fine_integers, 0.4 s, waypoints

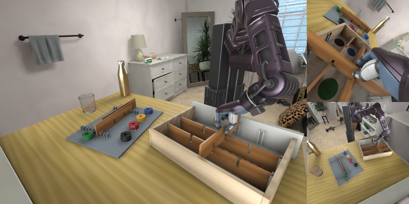R 326 -492 95, -5 -4 -100, -96 -27 6, 0, tips 12 33 104, 19 45 105, 8 45 104, -8 36 47, -18 35 43. Base. Camera 631 -861 391, -85 36 -39, 41 91 -7
32583,-49239,9501,24499,-18573,-237,0,1239,3288,10372,1858,4515,10514,757,4550,10425,-844,3572,4717,-1845,3490,4293,0,0,0

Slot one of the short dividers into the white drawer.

32573,-49321,7905,24508,-18573,-182,0,1654,6232,8695,1553,2825,9728,378,3186,9658,-849,3583,4689,-1794,3421,4382,41,36,2
